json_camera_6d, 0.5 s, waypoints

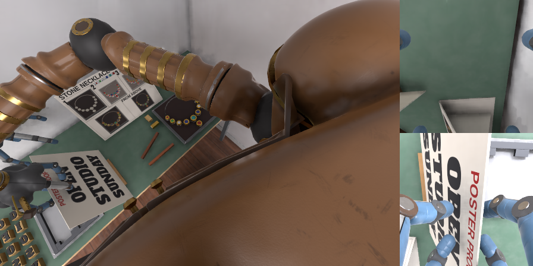R -526 202 550, -1 40 92, -100 3 -2, 54, tips 0 -37 179, 36 0 179, 0 36 179, -36 0 178. L -758 34 680, 14 26 95, -99 -4 16, 190, tips 0 105 179, 105 0 179, 0 -105 179, -105 0 179. Base. Camera 808, 1 -40 -92
{"right": {"position": [-0.526, 0.202, 0.550], "rotation": [0.034, 0.916, -0.400, -0.999, 0.028, -0.022], "gripper": 0.054, "thumb": [0.000, -0.037, 0.179], "index": [0.036, 0.000, 0.179], "middle": [0.000, 0.036, 0.179], "ring": [-0.036, 0.000, 0.178]}, "left": {"position": [-0.758, 0.034, 0.680], "rotation": [-0.079, 0.965, -0.252, -0.987, -0.039, 0.159], "gripper": 0.190, "thumb": [0.000, 0.105, 0.179], "index": [0.105, 0.000, 0.179], "middle": [0.000, -0.105, 0.179], "ring": [-0.105, 0.000, 0.179]}, "base": [0.000, 0.000, 0.000]}

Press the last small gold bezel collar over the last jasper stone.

{"right": {"position": [-0.526, 0.201, 0.550], "rotation": [0.034, 0.915, -0.401, -0.999, 0.027, -0.023], "gripper": 0.041, "thumb": [0.000, -0.031, 0.179], "index": [0.029, 0.000, 0.179], "middle": [0.000, 0.029, 0.179], "ring": [-0.031, 0.000, 0.178]}, "left": {"position": [-0.758, 0.033, 0.680], "rotation": [-0.079, 0.964, -0.252, -0.987, -0.039, 0.157], "gripper": 0.190, "thumb": [0.000, 0.105, 0.179], "index": [0.105, 0.000, 0.179], "middle": [0.000, -0.105, 0.179], "ring": [-0.105, 0.000, 0.179]}, "base": [0.000, 0.000, 0.000]}
